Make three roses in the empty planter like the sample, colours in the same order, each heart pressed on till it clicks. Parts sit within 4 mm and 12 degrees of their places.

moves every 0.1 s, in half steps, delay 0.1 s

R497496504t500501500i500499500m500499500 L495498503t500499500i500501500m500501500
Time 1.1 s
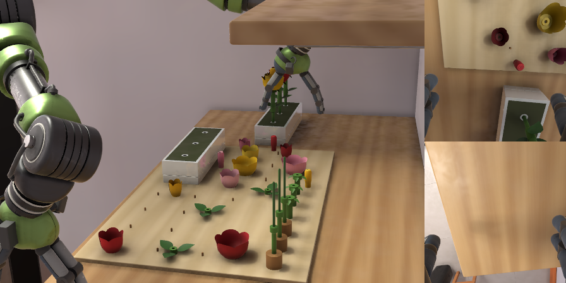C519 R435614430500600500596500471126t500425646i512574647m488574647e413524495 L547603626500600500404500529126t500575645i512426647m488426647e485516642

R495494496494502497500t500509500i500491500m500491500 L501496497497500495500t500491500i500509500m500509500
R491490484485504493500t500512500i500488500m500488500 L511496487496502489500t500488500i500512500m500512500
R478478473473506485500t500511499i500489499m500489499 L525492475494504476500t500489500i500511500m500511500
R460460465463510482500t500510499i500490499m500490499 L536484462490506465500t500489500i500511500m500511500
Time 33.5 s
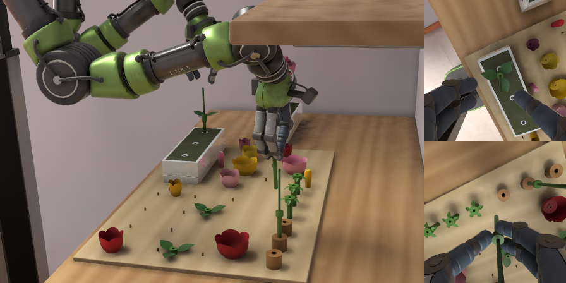C519 R525592519501600500444500417005t500488646i512509646m488512647e433554522 L491580629499600502573503431043t500531646i512471647m488471647e401565640

R442476622 L582566540497484499500
R440488623 L570572534496486497500
R438496622 L553564527498490496500
R438500622502498499500 L535544516
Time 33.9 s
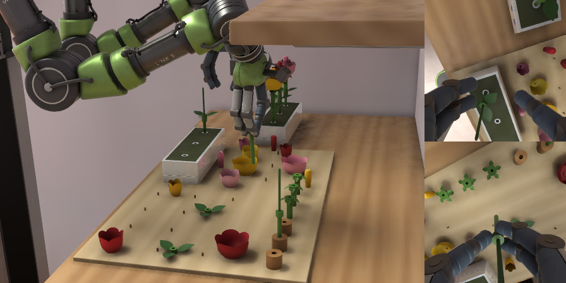C519 R516588539500600499444500417005t500488646i512509646m488512647e425559530 L505590636499600500578501438043t500531646i512471647m488471647e411566640

R438506622 L515524508501496497500
R439510621
R439514621 L500502500
R439516621501498502500 L499500498500500500500
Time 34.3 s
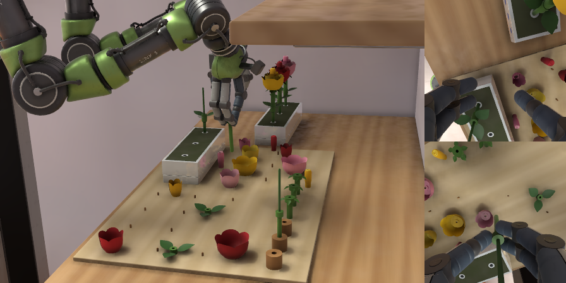C519 R505589561501600500444500417005t500488646i512509646m488512647e415563536 L508595637500600500580500440043t500531646i512471647m488471647e413566640

R440518623
R440520623 L497498499
R441522620
R441524616
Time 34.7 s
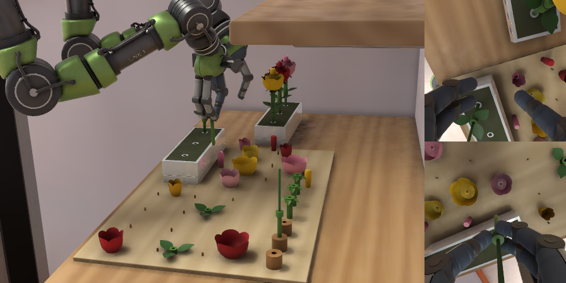C519 R495592582500600499445500417005t500488646i512509646m488512647e409564540 L508595637500600500580500440043t500531646i512471647m488471647e413566640

R443524611
R452522597
R460518578
R474512551
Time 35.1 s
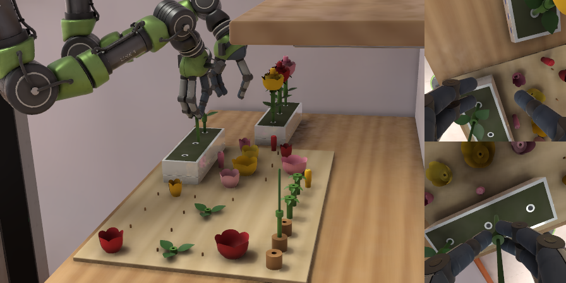C519 R486597602500600499445499417005t500488646i512509646m488512647e405564543 L508595637500600500580500440043t500531646i512471647m488471647e413566640

R485504528
hold
hold
hold
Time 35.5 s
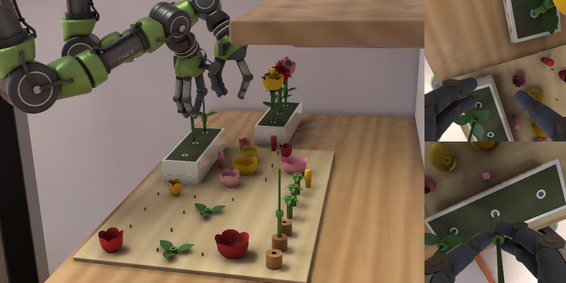C519 R484598605500600500445500417005t500488646i512509646m488512647e405564544 L508595637500600500580500440043t500531646i512471647m488471647e413566640

hold
hold
R498500496
R497500495 L496498497
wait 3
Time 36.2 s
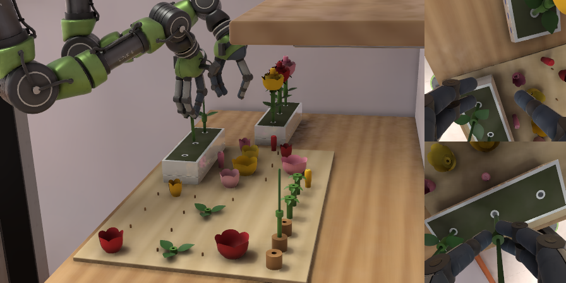C519 R484598605500600500445500417005t500488646i512509646m488512647e405564544 L508595637500600500580500440043t500531646i512471647m488471647e413566640

hold
R504502500502500504500
R510502502502500508500
R511504499
R506504499
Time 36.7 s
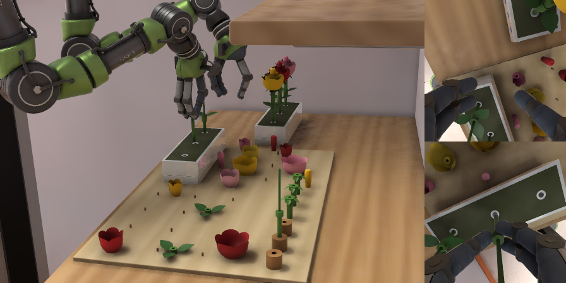C519 R485598605498600500445499417005t500488646i512509646m488512647e406564544 L508595637500600500580500440043t500531646i512471647m488471647e413566640

R499508498
R497508499
R497512499
R497512499
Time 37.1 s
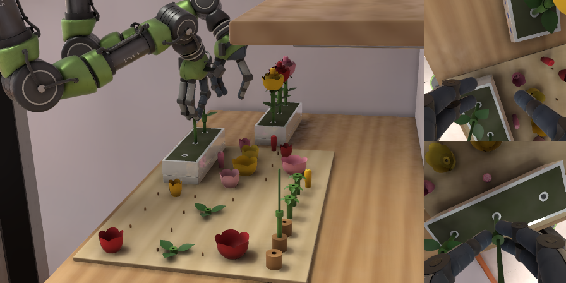C519 R486599605496600501445499417005t500488646i512509646m488512647e407564545 L508595637500600500580500440043t500531646i512471647m488471647e413566640

R497510499
hold
hold
hold
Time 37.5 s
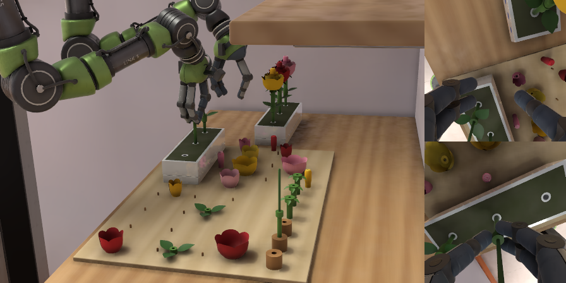C519 R486601605496600501445499417005t500488646i512509646m488512647e407564545 L508595637500600500580500440043t500531646i512471647m488471647e413566640

R497510499
R497522499
R496530497
R499530498
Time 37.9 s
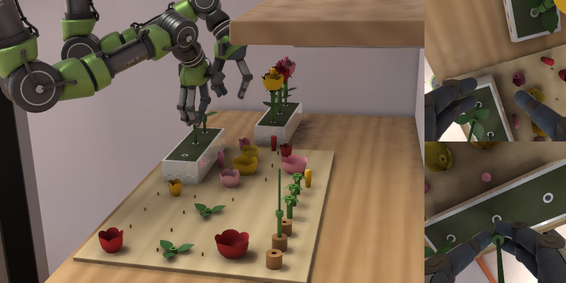C519 R486604605496600501445498417005t500488646i512509646m488512647e407564545 L508595637500600500580500440043t500531646i512471647m488471647e413566640

R499524498
R497516499
R497508499
hold
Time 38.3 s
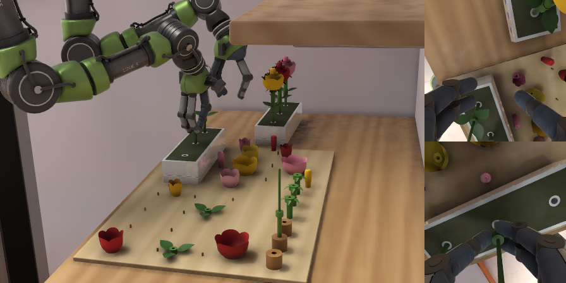C519 R486608605496600501445498417005t500488646i512509646m488512647e406564544 L508595637500600500580500440043t500531646i512471647m488471647e413566640

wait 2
Rt500501500m500499500 Lt500494500i500505500m500505500
R497494499t500499500m500499500
R497478499t500498500i500502500m500502500 Lt500494500i500505500m500505500
R497456499t500497500i500503500m500503500 Lt500498499i500501500m500501500
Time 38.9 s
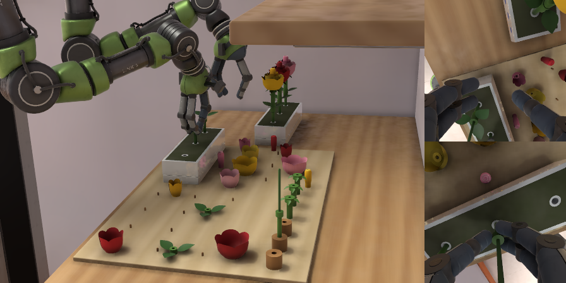C519 R486608605496600501445499417006t500488646i512509646m488512647e406564544 L508595637500600500580500440036t500527646i512474647m488474647e413566640

R497424499t500496500i500505500m500504500 Lt500498499i500501500m500501500
R499398498t500494500i500508500m500506500 L498498496
R499378494500498500500m500504499 L503498483500502500500
R498376483m500502499 L510498466500504500500t500499500
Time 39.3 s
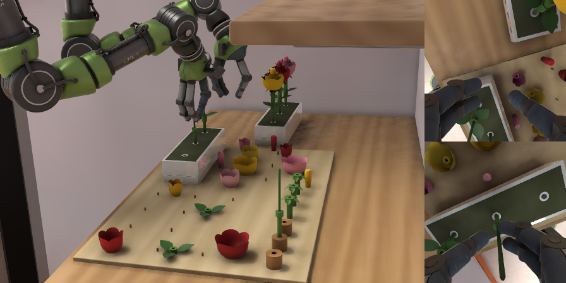C519 R486595605497600501445499416017t500482646i512515646m488517647e409563546 L508595637500600500580500440031t500524645i512476647m488476646e413566640

R501410444498494501500 L519502444500508500500
R505456402498492501500 L527506424500510500500
R509502373498488501500 L533512408500514500500
R509528364497486499500 L536514397500516500500
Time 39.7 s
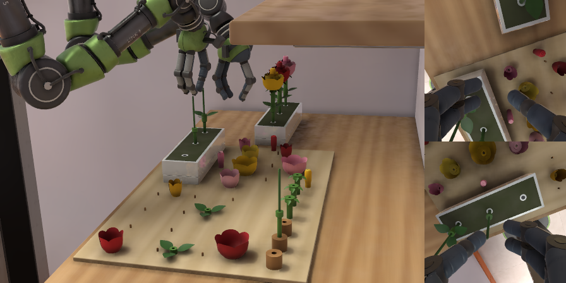C519 R487581595497600500448498415021t500480646i512518646m488518646e410563543 L512596627499600500577501436030t500523645i512476647m488476646e418566640

R507544365497484499500 L537516395499520498500
R507552369497484499500 L538518396499520498500
R508556371499484498500 L538520396499522498500
R509562373497482499500 L538520396499522498500
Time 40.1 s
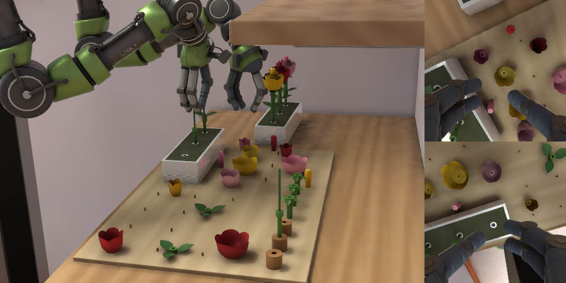C519 R488587574497600499455498411021t500480646i512518646m488518646e405565538 L518598612499600501570501429030t500523645i512476647m488476646e424566639

R510566375496482497500 L538520396497522499500
R509570378496482497500 L537520395498522501500
R508574380498484496500 L537522395498524501500
R506578386499486498500 L538522396499524498500
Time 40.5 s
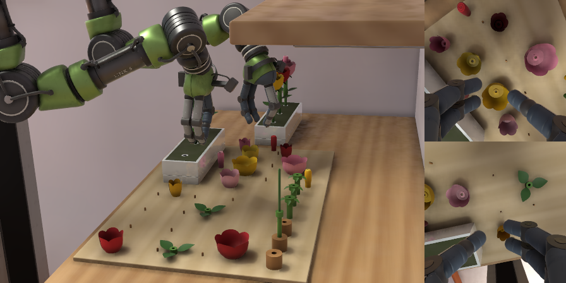C519 R490598553498600498464497407021t500480646i512518646m488518646e402565534 L525602594499600500561501420030t500523645i512476647m488476646e434564634

R506582394497488499500 L538522396499522498500
R504582409497488499500 L537522399499522498500
R503574434 L536524397499520498500
R501560457499494498500 L537526399497520499500
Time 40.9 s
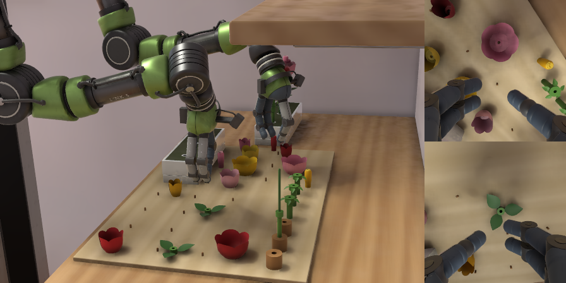C519 R492614533499600497473497404021t500480646i512518646m488518646e403565531 L533607574499600501548501412030t500523645i512476647m488476646e448560625

R501538479 L535524405497516499500
L533524413497514499500
L525522429500512500500
L518520446
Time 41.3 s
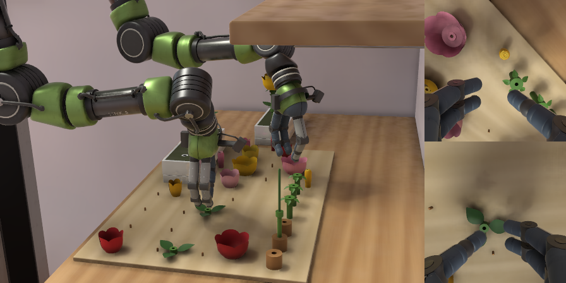C519 R492621528499600497475497403021t500480646i512518646m488518646e403565530 L538611559499600500540500408030t500523645i512476647m488476646e456555618

L510512471
L503506487499502498500
hold
hold
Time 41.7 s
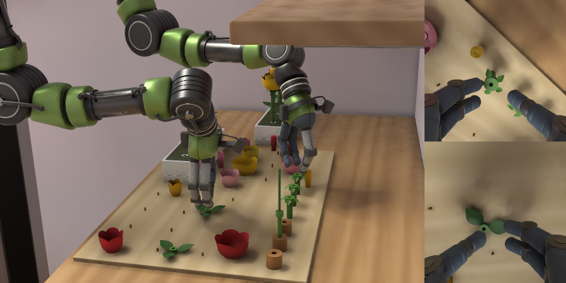C519 R492621528500600497474497403021t500480646i512518646m488518646e403565531 L541614552499600501536501407030t500523645i512476647m488476646e461551613

hold
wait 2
L499498503
R499500503 L500498504
hold
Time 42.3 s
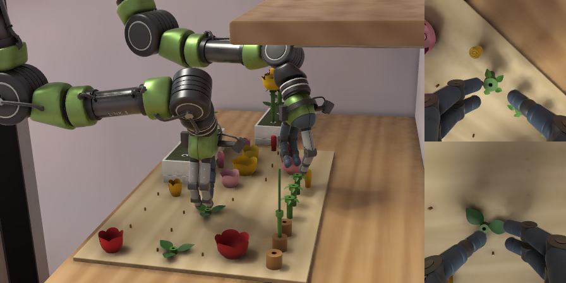C519 R492621528500600497474497403021t500480646i512518646m488518646e403565531 L541614552500600500536500407030t500523645i512476647m488476646e461551613

hold
hold
R498498501 L497506504
L497516508
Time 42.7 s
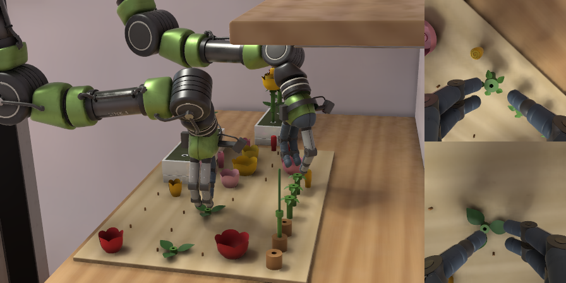C519 R492621529500600497474497403021t500480646i512518646m488518646e403565531 L541614552500600500536500407030t500523645i512476647m488476646e461551613

L497526508499498498500
L496530506
L497528504
L496522502
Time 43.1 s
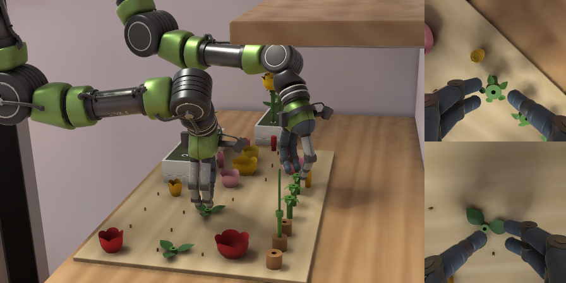C519 R492621529500600497474497403021t500480646i512518646m488518646e403565531 L541619553500600500537500407030t500523645i512476647m488476646e461551614

hold
L498504501
hold
hold
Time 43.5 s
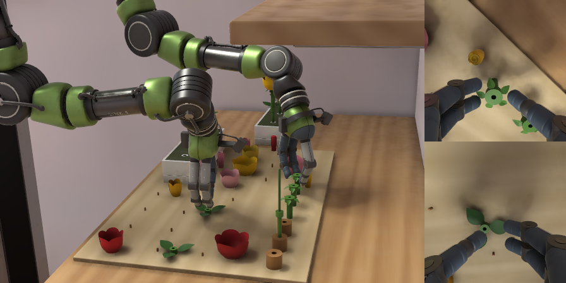C519 R492621529500600497474497403021t500480646i512518646m488518646e403565531 L541621553500600500537500407030t500523645i512476647m488476646e461551614

hold
Lt500496500i500505500m500505500
hold
Li500505500m500505500
Lt500496501i500505500m500505500
Li500505500m500505500
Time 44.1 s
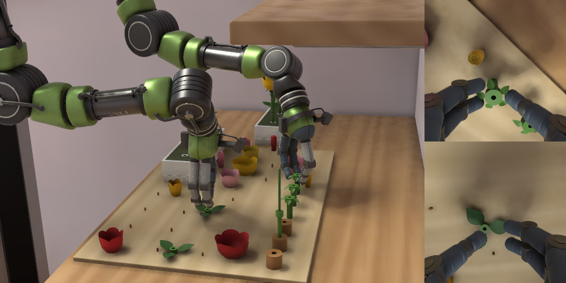C519 R492621529500600497474497403021t500480646i512518646m488518646e403565531 L541621553500600500537500407022t500520645i512481647m488480647e461551614

Lt500501500i500505500m500505500
Lt500498499i500501499m500501499
Lt500495498i500502499m500502499
L498490501m500501499
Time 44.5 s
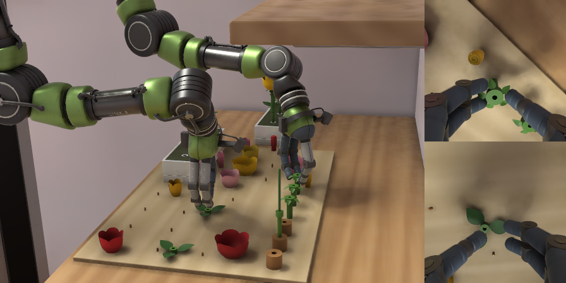C519 R492621529500600497474497403021t500480646i512518646m488518646e403565531 L541621553501600500537500407019t500520646i512484647m488484647e461551614

L498472501
L493448508
L482426522
L468418543
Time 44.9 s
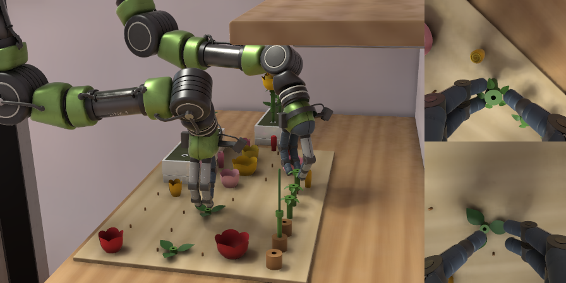C519 R493621529500600497474497403021t500480646i512518646m488518646e403565531 L541617553501600500537500407018t500518645i512483647m488482647e460552614

L453418563
L440426578
L434432588
L431438592
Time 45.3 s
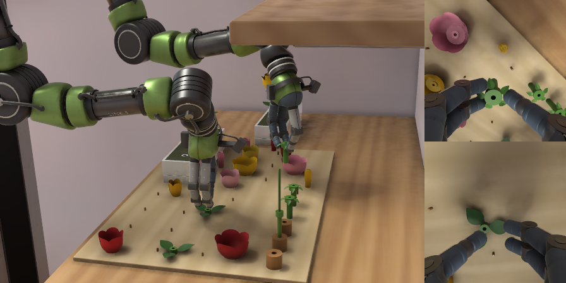C519 R492621529500600497474497403021t500480646i512518646m488518646e403565531 L534604562501600500537499407018t500518645i512483647m488482647e452557621

L431442594
L429446595
L429450595501502502500
L427452596
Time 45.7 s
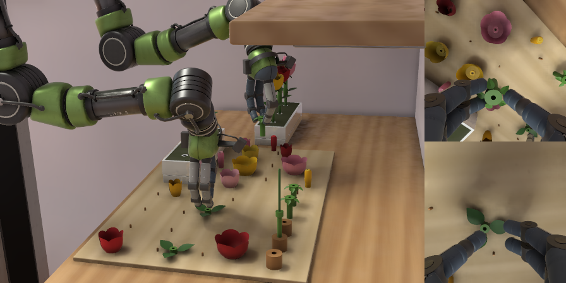C519 R492621529500600497474497403021t500480646i512518646m488518646e403565531 L523593578501600499537499407018t500518645i512483647m488482647e441563629

L428454598
L426454599501500502500
L426456599
L426458599
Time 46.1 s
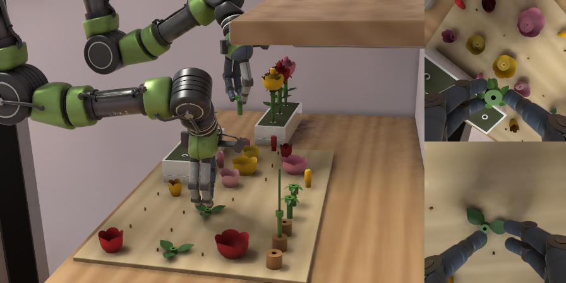C519 R492621529500600497474497403021t500480646i512518646m488518646e403565530 L511585595501600499536499407018t500518645i512483647m488482647e429565636

L426460599
L428464598
L430468593
L438476582
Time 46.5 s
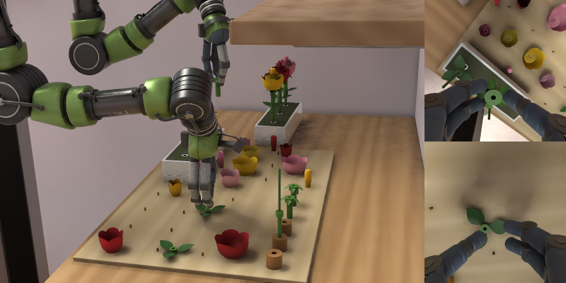C519 R492621529500600497474497403021t500480646i512518646m488518646e403565530 L497577614501600499536499407018t500518645i512483647m488482647e415566640

L450486565
L467494545
hold
hold
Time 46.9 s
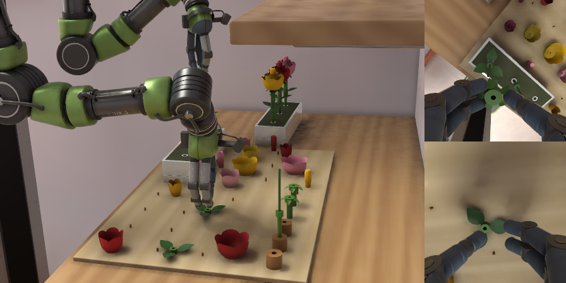C519 R492621529500600497474497403021t500480646i512518646m488518646e403565530 L489575624501600499536499407018t500518645i512483647m488482647e410566640

L496500502501500502500
hold
hold
L498498501
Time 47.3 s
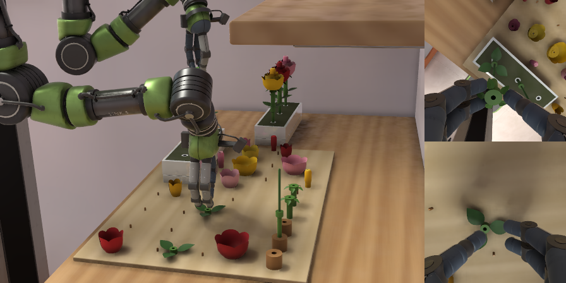C519 R493621529500600497474497403021t500480646i512518646m488518646e403565530 L489575625500600500536500407018t500518645i512483647m488482647e410566640

hold
Rt500492499i500508500m500508500 L503500501
R498500501t500489499i500512500m500511500 L511502504
R496502502498498501500t500491500i500510500 L512504505
R497502504t500495500 L509506505
